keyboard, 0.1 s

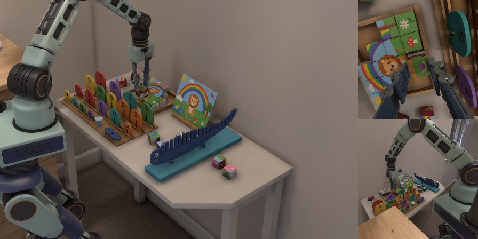R -140 1216 2094, 0 100 0, -76 0 -65, 35. Base. Camera 1312, 1 55 83, 100 -1 0

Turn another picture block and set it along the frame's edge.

> d1 f6 w1 x10
